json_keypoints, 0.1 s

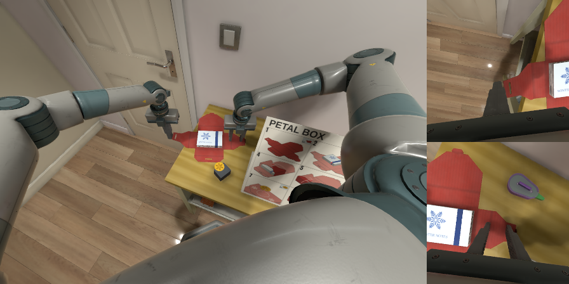R 506 -306 15, 12 -6 -99, -42 -91 0, 41. L 640 -10 19, 0 0 -100, -42 -91 0, 0. Base. Head -22 55. Camera 120 -28 658, 52 -21 -83, -38 -93 0
{"right": {"points": [490.6, -298.9, 133.4, 518.3, -278.3, 14.5, 492.8, -333.5, 14.6]}, "left": {"points": [640.6, -10.0, 139.5, 636.0, -18.8, 19.5, 644.4, -0.6, 19.5]}, "base": [0.0, 0.0, 0.000], "head": [-0.389, 0.968]}

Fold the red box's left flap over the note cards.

{"right": {"points": [490.8, -299.7, 125.4, 519.0, -279.3, 6.6, 493.4, -334.4, 6.6]}, "left": {"points": [630.6, -18.5, 165.8, 629.8, -32.8, 46.2, 638.2, -14.6, 45.7]}, "head": [-0.388, 0.965]}
